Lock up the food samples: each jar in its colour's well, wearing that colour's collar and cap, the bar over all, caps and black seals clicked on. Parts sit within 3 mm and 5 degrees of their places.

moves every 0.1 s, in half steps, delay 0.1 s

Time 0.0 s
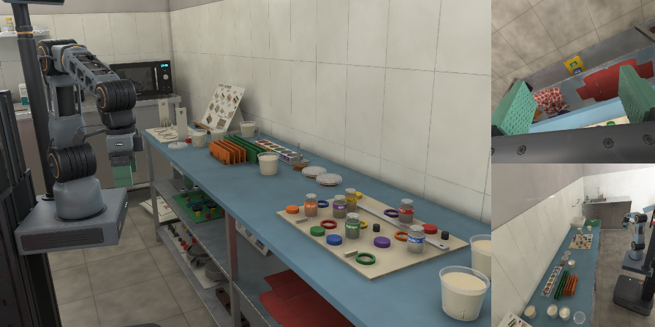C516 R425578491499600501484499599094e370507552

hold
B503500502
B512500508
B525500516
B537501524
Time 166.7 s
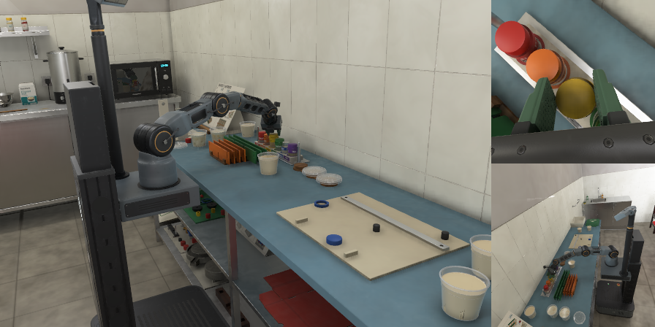C516 R529622772517573566597500475043e464566678

R500512500
hold
hold
hold
R500502500500500500510
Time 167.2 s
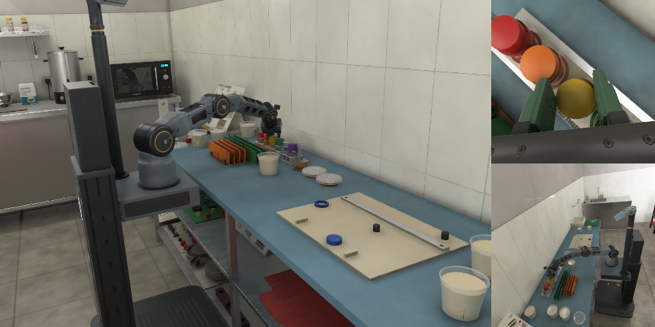C516 R529624772517573566597500475043e465566678

R500502500500500500506
hold
hold
R500498500
R498486499
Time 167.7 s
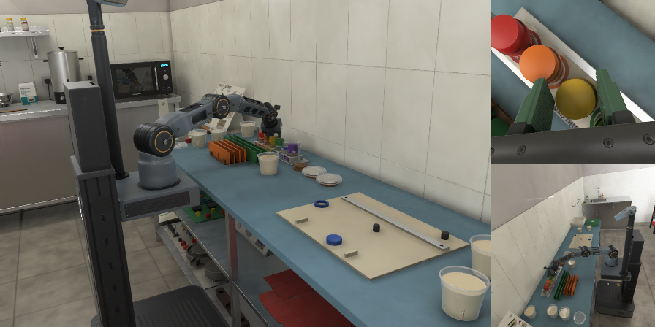C516 R529624772517573566597500475049e465567678

R501474496
R504466480500498500500
R507466458500498500517
R512472431500498500500
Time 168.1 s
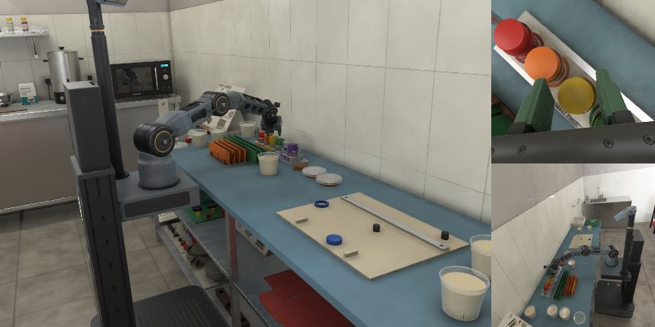C516 R529619769516573566597500476049e464559675

R515482410499496502500
R518490397497496500500
R518494394
R518496394499496502500
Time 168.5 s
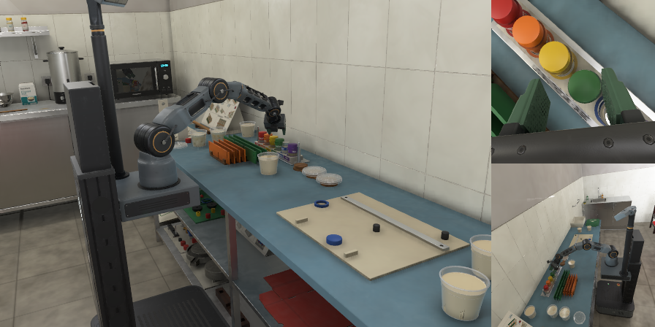C516 R533615747515574566598500478066e465544664

R518498394499496502500
R519500392497496500500
R517500393497496500500
R518500394499496502500
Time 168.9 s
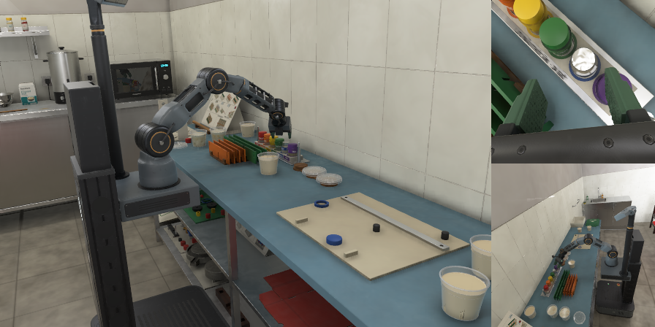C516 R536614727513574566598500481066e466536653

R518500394499496502500
R518502394498496499500
R518502394498496499500
R518502394499496502500
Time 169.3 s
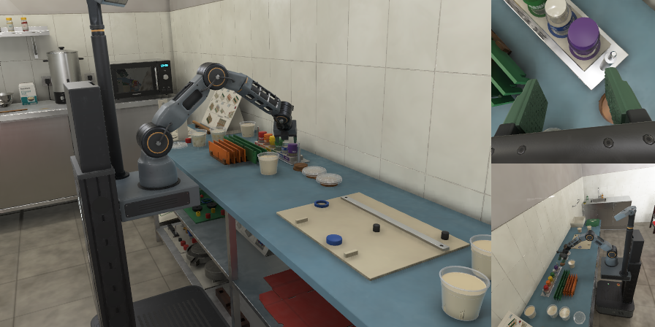C516 R540614702511574566599500484066e467532643

R520502395499496502500
R518506394497496500500
R518506394497496500500
R517506395499496502500
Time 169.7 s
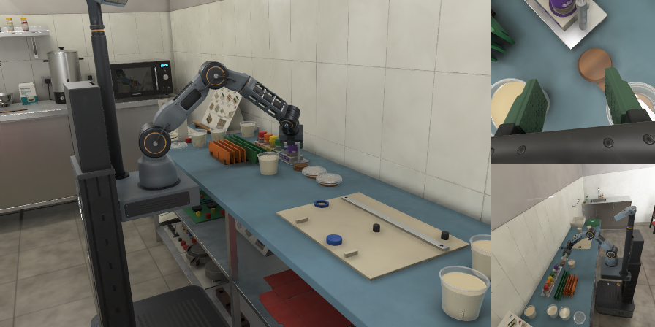C516 R544615682509575566599500486066e469531633

R517508395499496502500
R520510395497496500500
R520510395
R517512395498496499500
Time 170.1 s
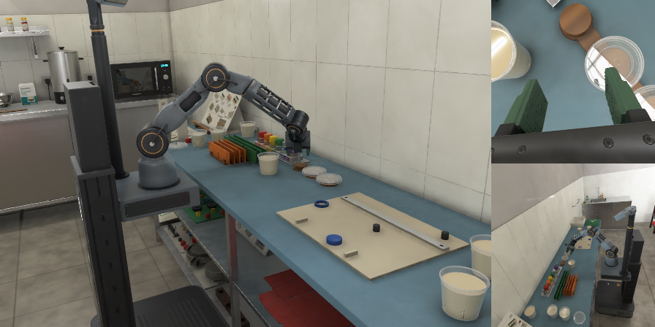C516 R548616660507575565599500489066e472534623

R515514397
R517514395499496502500
R517516395499496502500
R518518397
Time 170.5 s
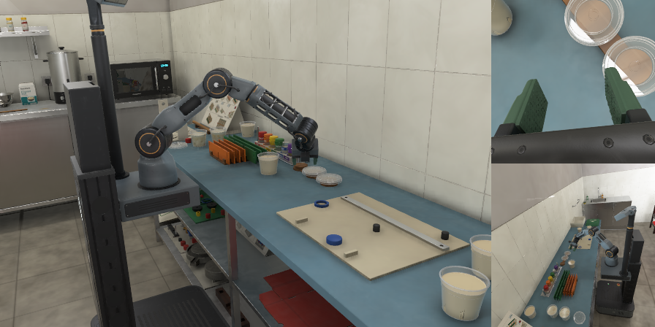C516 R552620635505576565600500492066e476539613

R518518397497498500500
R518518397497496500500
R515518397
R517518398500496500500
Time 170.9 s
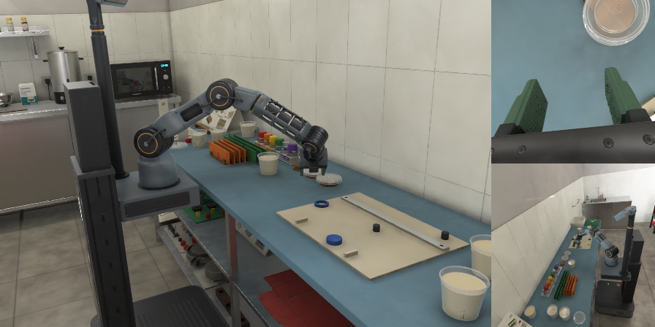C516 R555623615504576565600500494066e480549602

R516520402
R514526417497498500500
R510526437497498500500
R506524463
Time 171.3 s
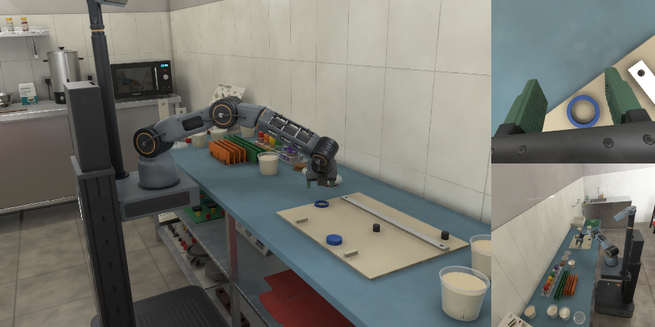C516 R558628596502577564600500496066e483563593

R504520483
R502510494
hold
R500500500
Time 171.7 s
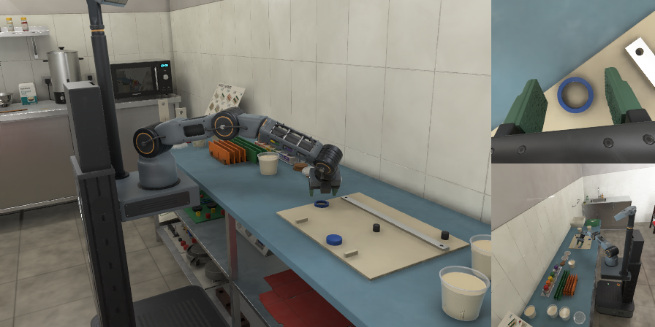C516 R559631592502577564600500497066e483567592

hold
hold
R499508502
R497516500
R496528502
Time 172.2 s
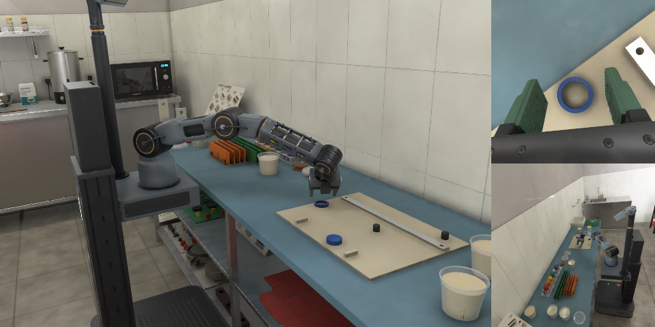C516 R559633592502577564600500497066e484567592

R496532502
R499528502
R500518500
R500508500
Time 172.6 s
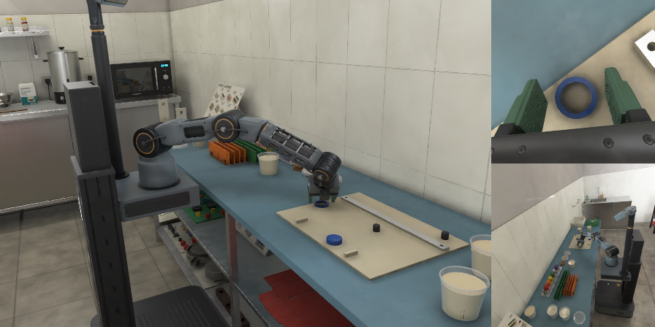C516 R558638593502577564600500497066e484570592

hold
hold
R500500500500500500460
R500500500500500500460
R500500500500500500460
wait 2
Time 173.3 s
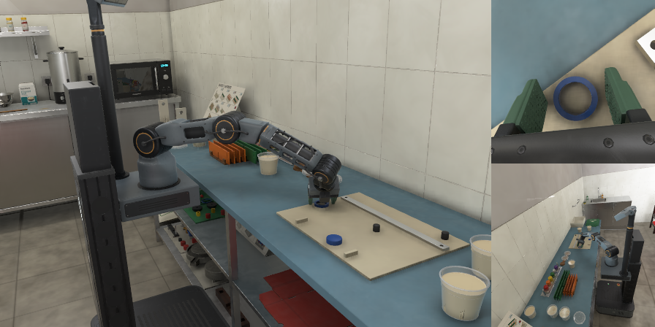C516 R558639593502577564600500497058e484570592

R500500500500500500460
R500500500500500500460
R500500500500500500490
R500498500500500500490
R499488502500500500490
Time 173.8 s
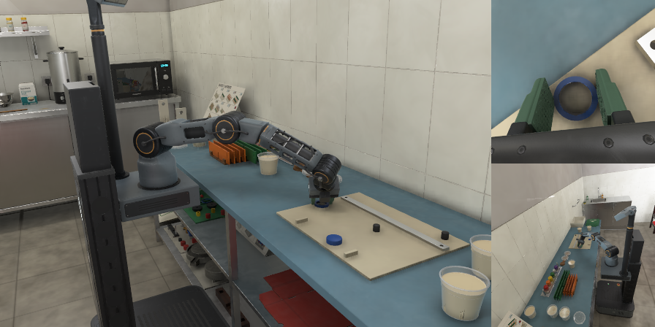C516 R558639593502577564600500497048e484570592

R499476504
R496466526
R494464550
R491466577500498500500
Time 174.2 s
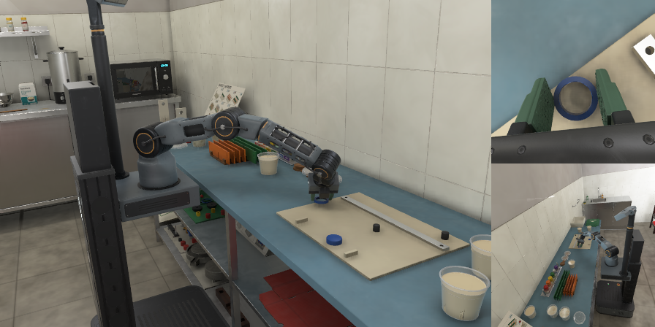C516 R558633596502577564600500497048e483562595

R490470594
R490474603
R489474604500498500500
R487476603
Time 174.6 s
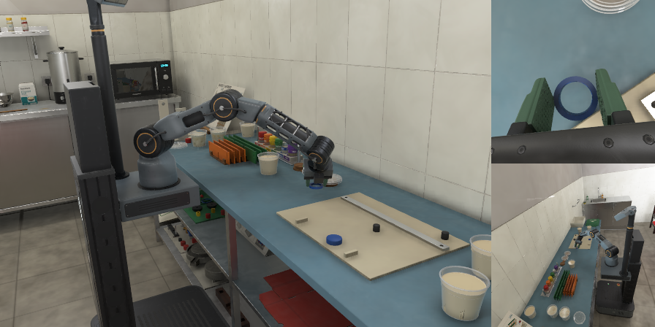C516 R555627616501577564600500498048e481549605

R487478603
R487478603501498498500
R487480603
R489480604
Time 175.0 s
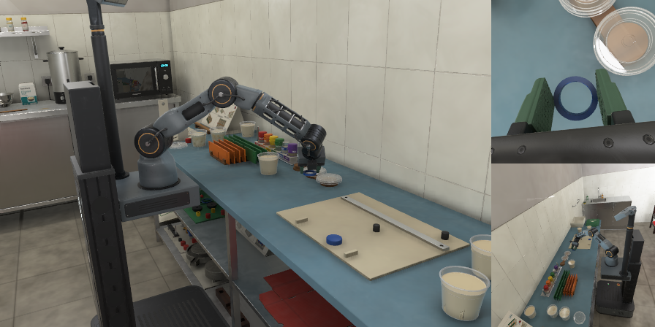C516 R553623638501577564600500499048e478541616

R489480604502498501500
R489480604
R487482603
R487482603
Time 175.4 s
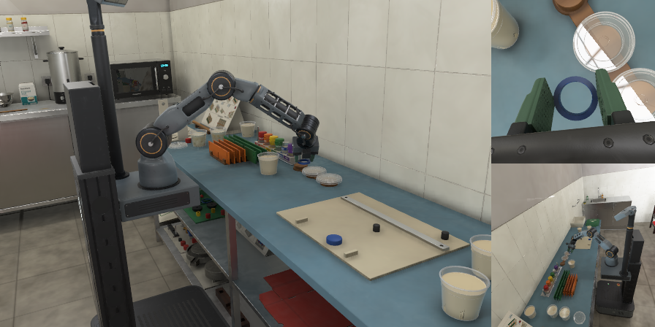C516 R550619660500577564600500500048e476538626

R489482604500498500500
R489484604
R489486604
R487486603
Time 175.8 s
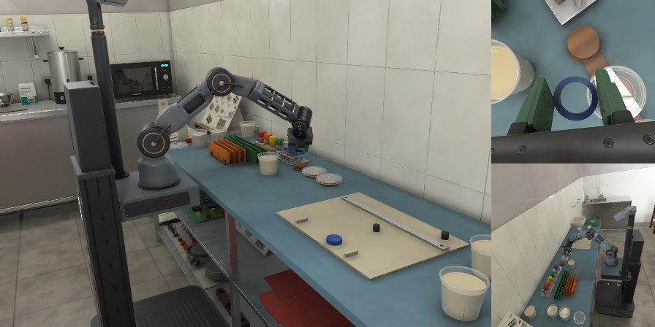C516 R547615683499577564600500501048e474537636

R487488603501498498500
R488490606
R488490606
R488490606502498501500
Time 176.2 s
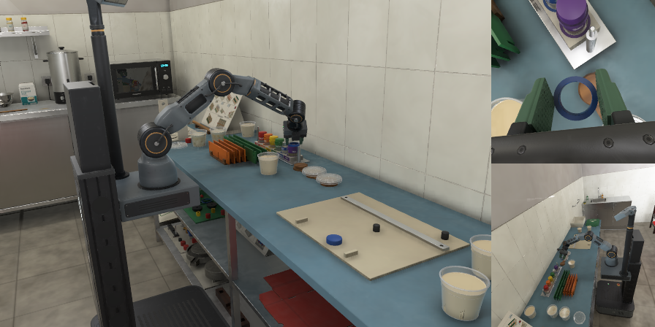C516 R545613705499577564600500502048e473540646

R489490604
R489496601
R488504596
R490520579
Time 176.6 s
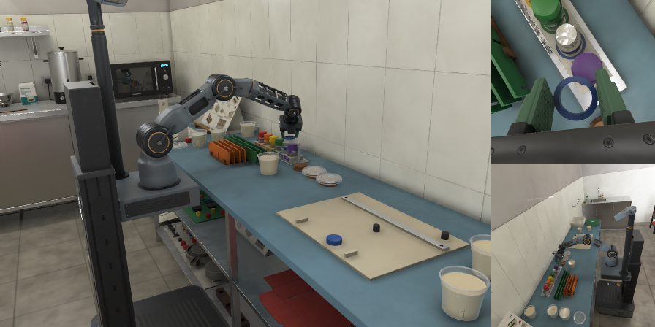C516 R542612727498577564600500503048e473548657

R494532556501498498500
R498532530
R499524510
R500512500
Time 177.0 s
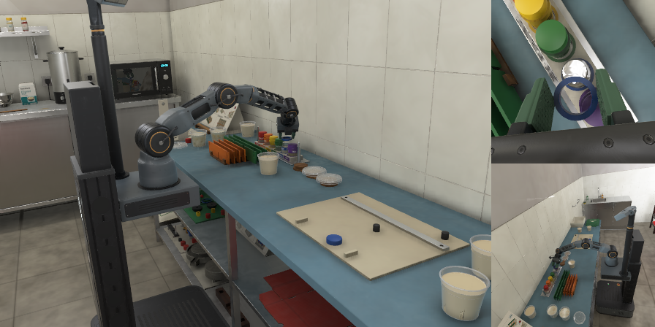C516 R541618737498577564600500504048e474555661

R501504498
hold
hold
R501502508
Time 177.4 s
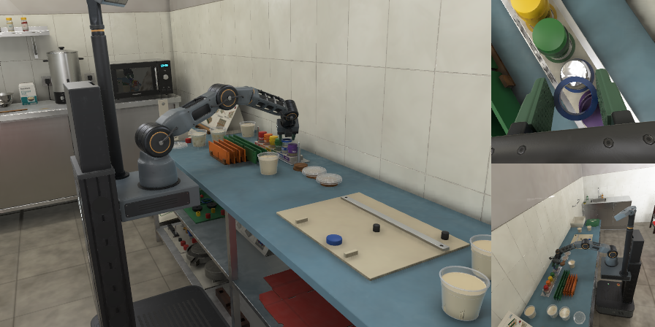C516 R541619737498577564600500504048e474555661

R500502518
R499504531
R497506537
R499514528
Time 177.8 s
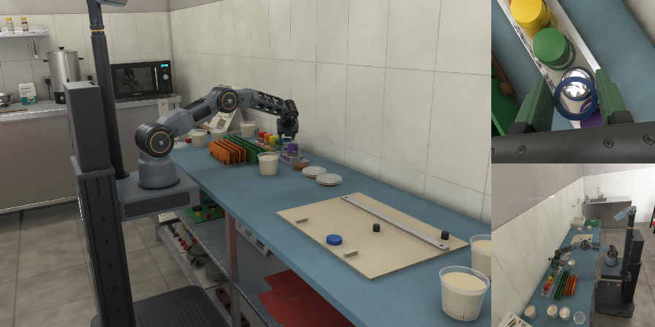C516 R541620743498577564600500504048e474560664

R499520513
R500524503
R500524500
R500522500
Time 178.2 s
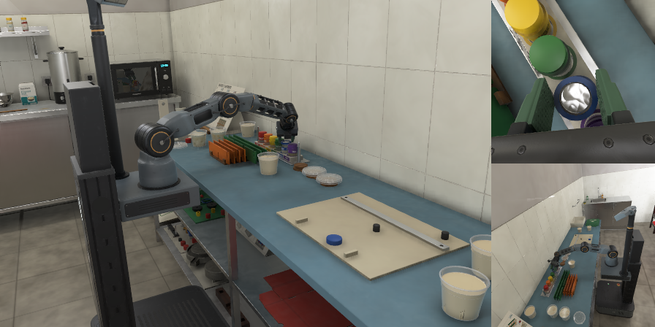C516 R541625745498577564600500504048e475564665

R500518500
hold
R500502500
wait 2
R500502500500500500510
R500502500500500500506
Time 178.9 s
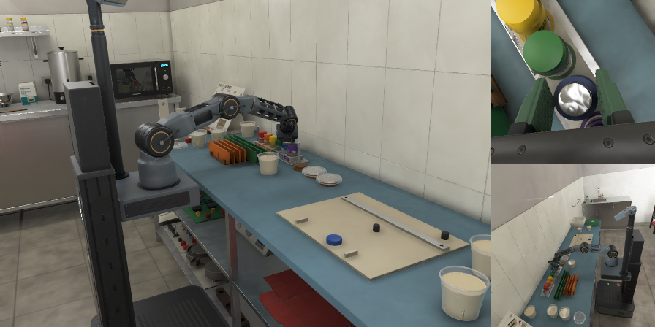C516 R541626745498576564600500504048e475565666

hold
hold
hold
hold
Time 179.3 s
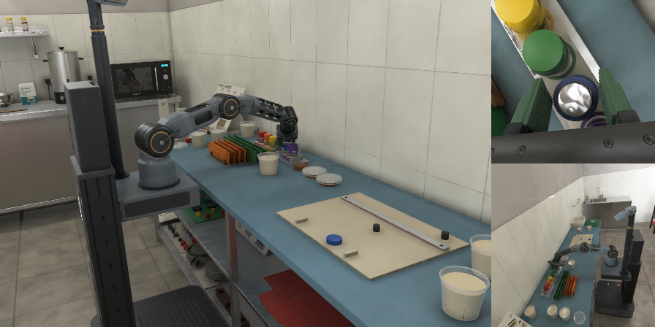C516 R541627745498577564600500504054e475565666

R500492500
R500478500
R501458493500502500500
R502436483500504500500
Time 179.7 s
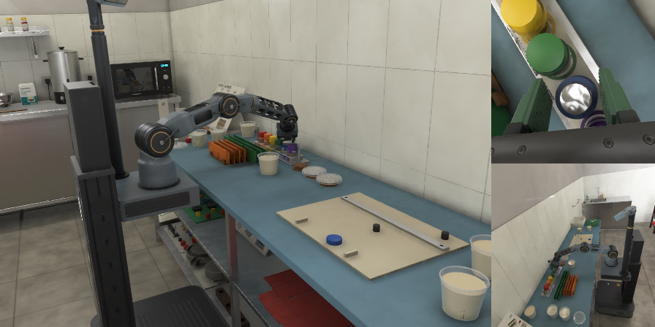C516 R541622744498576564600500503054e474562665

R504434459497508500505
R508450427497514500500
R509472404499520502500
R508490393499522502500
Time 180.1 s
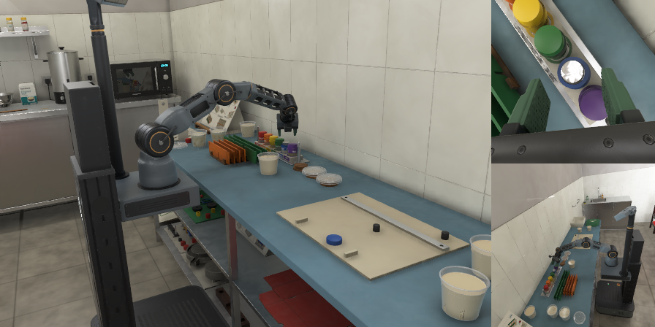C516 R542611731504577564600500493059e471546657

R509502392497522500500
R511506390497520500500
R511504390497520500500
R511504390496522502500
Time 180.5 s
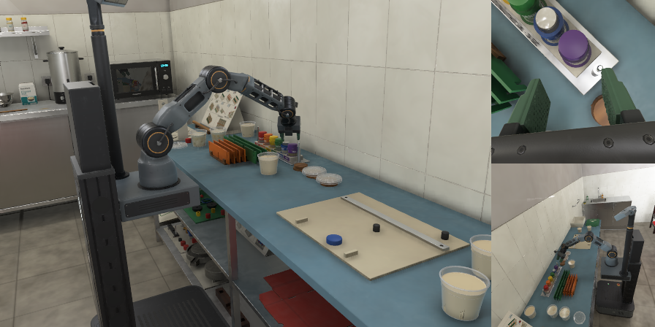C516 R544612707514578561597500478059e468534646

R509506389496522502500
R511506390497522500500
R511506390497522500500
R511506390496522502500
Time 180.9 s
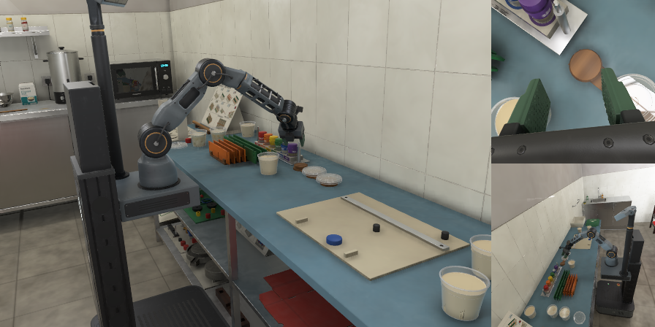C516 R546613684524579557592500462059e465528636

R509508389496522502500
R509508389499522502500
R511508390499522502500
R511506390496522502500
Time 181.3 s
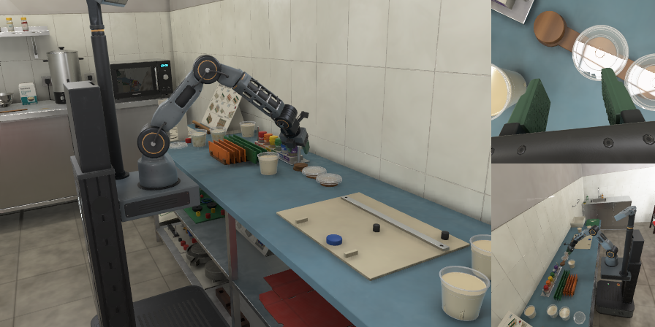C516 R549614657532580550584500446059e464525627

R511506390496522502500
R509508389499522502500
R509508389499522502500
R508508390497522503500
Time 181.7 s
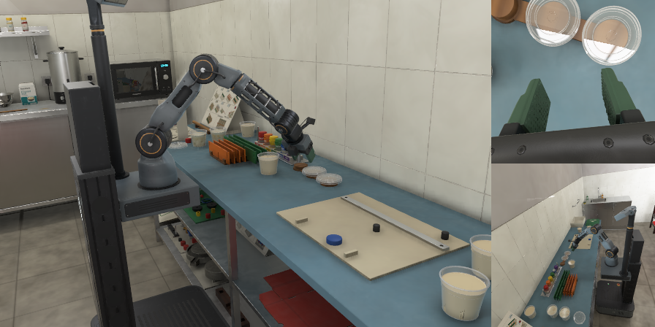C516 R551616637538581544575500434059e463525619

R508508390496522502500
R509508389497522500500
R509510389499522502500
R511510390499522502500
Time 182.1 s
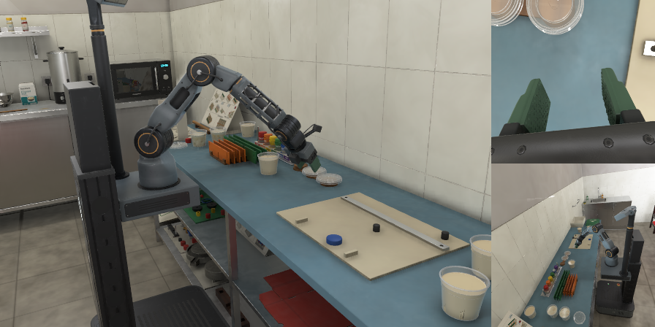C516 R553618610544582536562500422059e464526610

R511510390499522502500
R509510389497522503500
R508510387497522503500
R508510390499522502500
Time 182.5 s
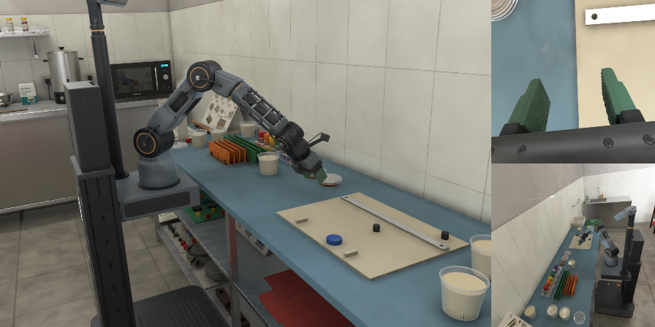C516 R555620589547583528551500414059e465530601

R508512390499522502500
R509512389499522502500
R509512389497522500500
R509512389497522500500
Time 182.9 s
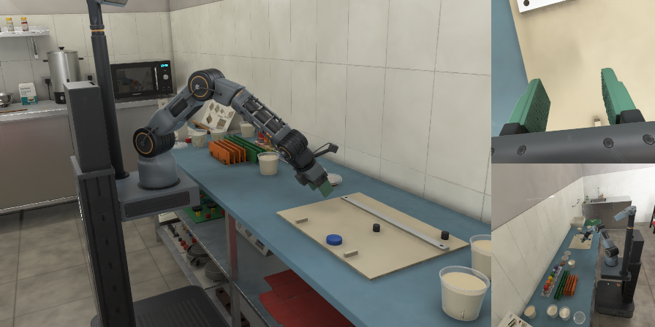C516 R557622566551584520536500407059e467537591

R508512390497522503500
R506512389500522503500
R506512389499522502500
R508514390499522502500
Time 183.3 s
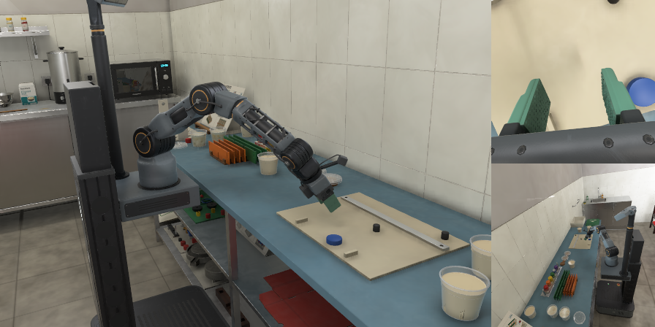C516 R558625542551585511521500402059e469548582

R507516403499520502500
R506520417499518502500
R504520443499512502500
R503520469498506499500
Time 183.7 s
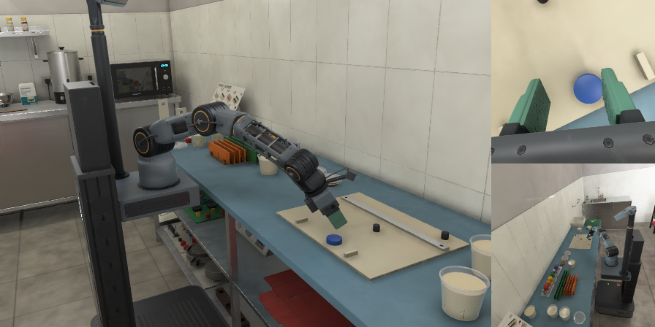C516 R559629524551586505509500400059e471562574

R503514487498504499500
R501506496
hold
hold
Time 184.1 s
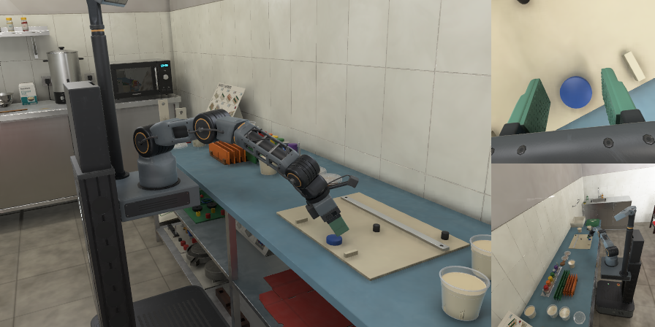C516 R560631522551586503507500400059e471565573

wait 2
R500510500
R499520502
R500530503
R500534503
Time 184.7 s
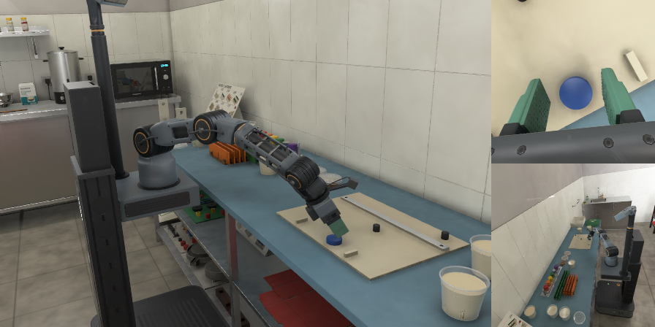C516 R560634523551586503507500400059e472566573

R500530500
R500520500
hold
hold
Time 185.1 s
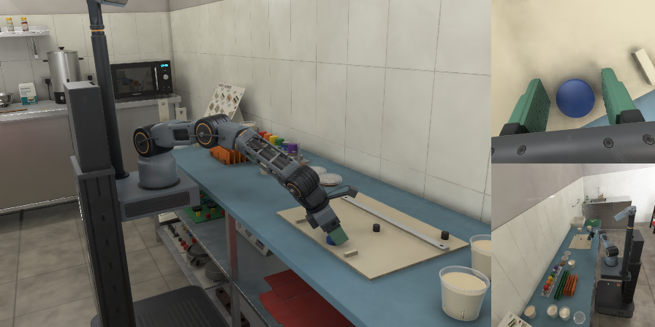C516 R560639523551586503507500400059e472569573

R500500500
R500500500500500500460
R500500500500500500460
R500500500500500500460
hold
R500500500500500500460
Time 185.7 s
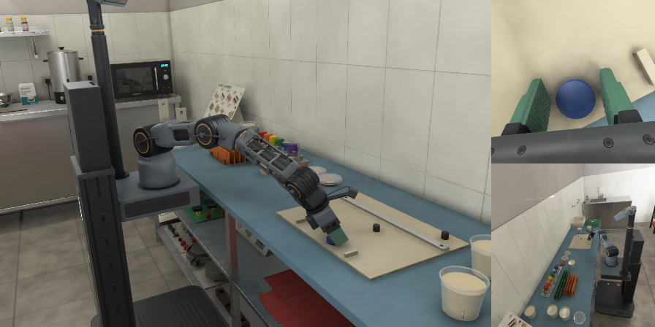C516 R560639523551586503507500400044e472569573

R500500500500500500460
R500500500500500500490
R500500500500500500490
R499494502500500500490
R499482502
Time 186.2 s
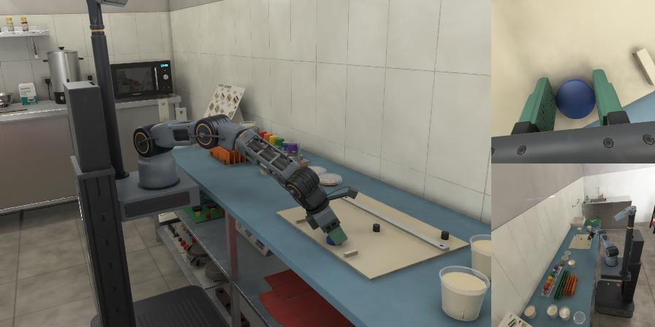C516 R560639523551586503507500400043e472568573

R498470514500496500500
R496466541500492500500
R495468570500490500500
R492472594500486500500
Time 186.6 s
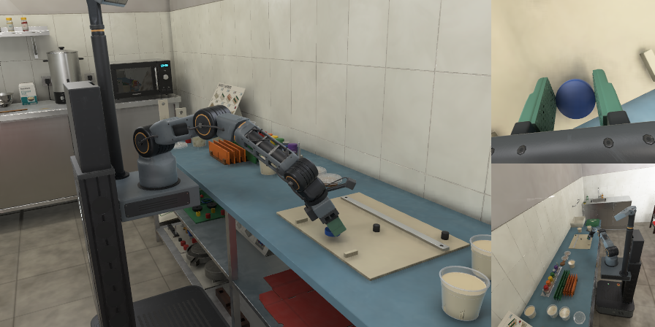C516 R559632531552585505511499401043e471557577

R492478607502482501500
R492482610502482501500
R491486608502482501500
R491486608500482500500
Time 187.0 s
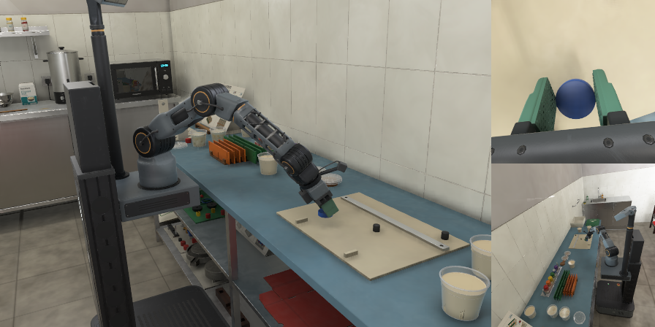C516 R556628557550586513526500403043e469543587

R491484611500482500500
R491484611502482501500
R492486610502484501500
R491488608502482501500
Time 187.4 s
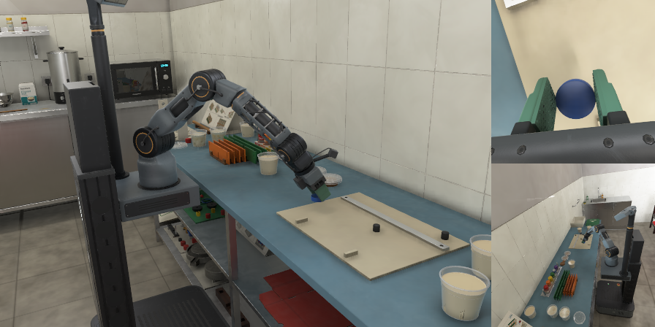C516 R555625577548586518536500407043e467534597

R491486608500482500500
R491486608500482500500
R492488610502482501500
R492490610502482501500
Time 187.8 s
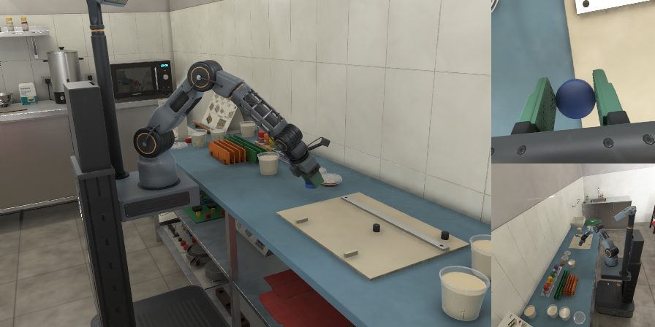C516 R552622603545586525549500413043e465528607

R491488608500484500500
R491488608500484500500
R489490610500482500500
R491490611500482500500
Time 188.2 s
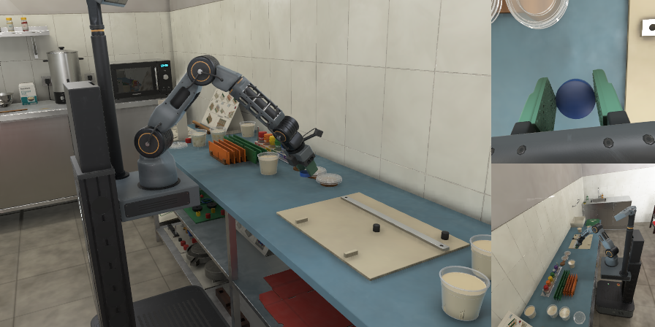C516 R550620624542586529558499419043e463525616

R491490608503482500500
R491492608503482500500
R489492610500482500500
R489492610500482500500
